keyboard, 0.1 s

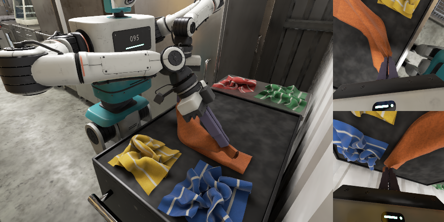R 156 338 388, 57 79 -22, 36 0 93, 3. L 55 344 644, -1 100 -7, -100 0 9, 4. Base. Camera 1382, 0 53 85, 100 0 0

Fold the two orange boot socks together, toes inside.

R> d4 f5 w1 x1 L> d4 f4 w1 x4
